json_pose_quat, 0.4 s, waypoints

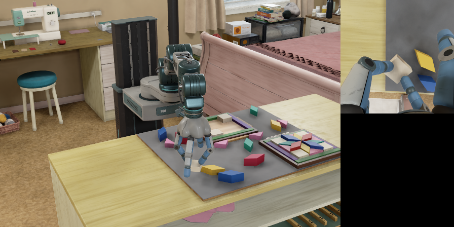R 723 -158 89, 0 0 -100, 66 75 0, 27, tips 0 -23 158, 105 0 152, 0 23 158, -106 0 152. Base. Camera 1927 -815 825, -83 40 -38, 44 90 -3
{"arm": {"position": [0.723, -0.158, 0.089], "rotation": [0.001, 0.353, 0.936, 0.001], "gripper": 0.027, "thumb": [0.000, -0.023, 0.158], "index": [0.105, 0.000, 0.152], "middle": [0.000, 0.023, 0.158], "ring": [-0.106, 0.000, 0.152]}, "base": [0.000, 0.000, 0.000]}

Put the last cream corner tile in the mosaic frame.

{"arm": {"position": [0.662, -0.072, 0.090], "rotation": [-0.001, 0.448, 0.894, 0.000], "gripper": 0.012, "thumb": [0.000, -0.019, 0.156], "index": [0.109, 0.000, 0.150], "middle": [0.000, 0.017, 0.155], "ring": [-0.109, 0.000, 0.149]}}
